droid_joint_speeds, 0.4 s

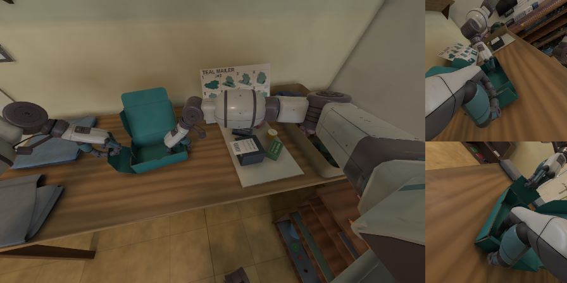R joints 96 45 -82 107 76 -54 -27, 676 -69 28, 16 -13 -98, 12 99 -11, 30, tips 21 23 153, 22 93 155, 8 54 93. L joints 95 52 -70 92 111 -71 -64, 711 208 104, -1 -6 -100, 9 99 -6, 0, tips 24 -49 132, 28 -68 134, 8 -56 79. Torso joints 403. Base. Camera 213 -33 592, 60 -27 -75, -42 -91 0

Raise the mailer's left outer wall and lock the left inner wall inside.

[0.01, 0.00, 0.00, 0.01, 0.00, 0.00, 0.00, 0.62, 0.000, 0.000, 0.000, 0.000, 0.000, 0.000, 0.000, 0.000, 0.000, 0.34, -0.27, -0.28, 0.19, -0.58, -0.24, 0.68, 1.00, 0.000, 0.000, 0.000, 0.000, 0.000, 0.000, 0.000, 0.000, 0.000, -0.003, 0.000, 0.000, 0.000]
